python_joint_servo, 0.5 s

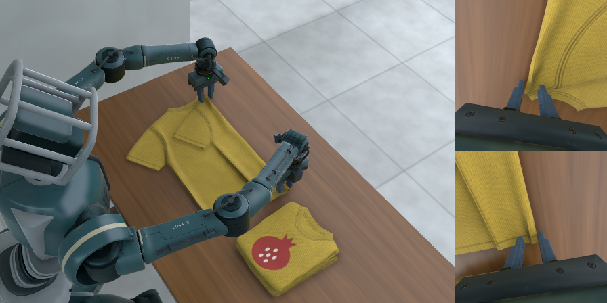R joints 93 17 -100 42 99 -86 -65, 633 -192 829, 0 1 -100, 100 0 0, 28. L joints 94 22 -104 40 -78 85 -73, 637 254 828, 1 -1 -100, -100 0 -1, 28. Torso joints 267. Base. Camera -72 -831 2132, 38 50 -78, 83 -56 4
right.servo_j([1.623, 0.296, -1.745, 0.734, 1.733, -1.497, -1.141])
right.gripper.move(0.028)
left.servo_j([1.641, 0.380, -1.814, 0.698, -1.356, 1.475, -1.266])
left.gripper.move(0.028)
torso.move(0.267)
base.move(0.000, 0.000, 0.000)

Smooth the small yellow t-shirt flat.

right.servo_j([1.649, 0.292, -1.733, 0.725, 1.733, -1.531, -1.129])
right.gripper.move(0.040)
left.servo_j([1.667, 0.367, -1.807, 0.673, -1.352, 1.510, -1.281])
left.gripper.move(0.040)
